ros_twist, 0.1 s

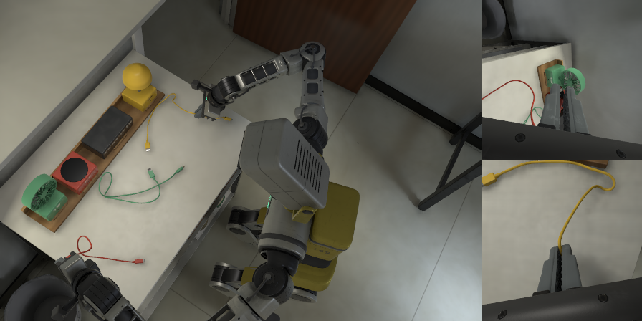R 412 -324 68, 43 9 -90, 22 -98 0, 3. L 566 328 313, 70 -25 -67, 52 -45 72, 7. Base. Camera 214 473 1516, 0 -42 -91, -96 -27 12

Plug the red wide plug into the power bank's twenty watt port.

right_twist: {linear: {x: 0.047, y: 0.016, z: -0.107}, angular: {x: 0.00, y: 0.00, z: 0.00}}
right_gripper: {position: 0.005}
left_twist: {linear: {x: 0.000, y: 0.000, z: 0.000}, angular: {x: 0.00, y: 0.00, z: 0.00}}
left_gripper: {position: 0.000}
cmd_vel: {linear: {x: 0.000, y: 0.000}, angular: {z: 0.00}}
